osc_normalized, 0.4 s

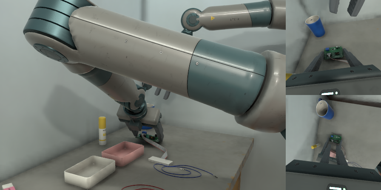R 626 306 179, 19 30 -93, -56 -74 -36, 22. L 647 348 31, 62 -40 -67, -60 -80 -7, 84. Camera -239 615 329, 95 -26 -17, -27 -96 0

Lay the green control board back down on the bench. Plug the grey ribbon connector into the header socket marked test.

[0.000, 0.000, 0.000, 0.000, 0.000, 0.000, 0.66, 0.015, 0.024, -0.063, -0.056, 0.039, 0.008, -0.16]
